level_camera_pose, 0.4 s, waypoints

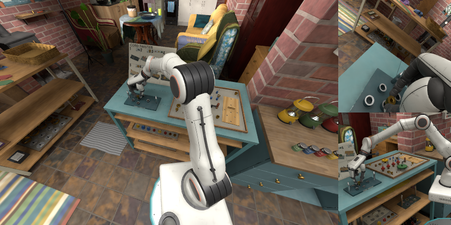R -236 584 633, -5 100 1, -96 -5 27, 7, tips 22 46 177, 23 84 178, 9 63 92, -14 60 81, -31 59 74. Base. Head -6 51. Camera 645, 0 78 62, 100 0 0
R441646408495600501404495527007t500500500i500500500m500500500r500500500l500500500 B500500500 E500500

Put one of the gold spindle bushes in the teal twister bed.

R441646408495600501404495527000t500506499i500495498l501500500
